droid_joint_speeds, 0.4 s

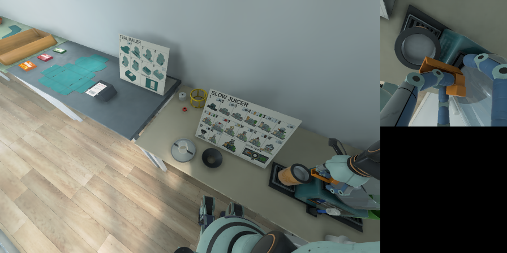R joints 39 0 133 1 29 67, 259 -250 951, 9 -20 -98, -28 -95 17, 45, tips 0 9 134, 36 21 146, -36 21 147. Torso joints 228. Base. Camera 43 227 1461, 52 12 -85, 23 -97 0

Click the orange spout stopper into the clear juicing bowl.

[0.00, 0.01, 0.01, 0.02, -0.02, -0.01, 0.65, 0.000, 0.000, 0.000, 0.000, 0.000, 0.000, 0.000, 0.000, 0.000, 0.000, 0.000, 0.000, 0.000]
